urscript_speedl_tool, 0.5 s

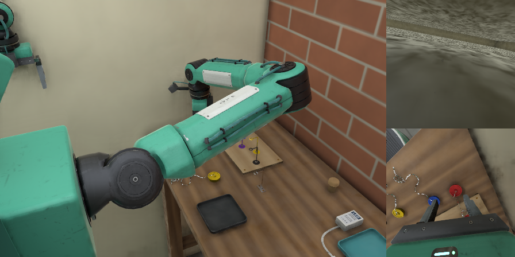R 7 643 982, 0 100 0, 3 0 100, 64. L -507 416 860, 0 100 0, 93 0 38, 110. Camera 709, -2 55 83, 100 3 0

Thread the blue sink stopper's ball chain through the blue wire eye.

speedl(in_tool([-0.022, -0.103, -0.004, 0.00, -0.01, -0.62]), a=5) # right
rq_move(106) # right
speedl(in_tool([0.000, 0.000, 0.000, 0.00, 0.00, 0.00]), a=5) # left
rq_move(0) # left
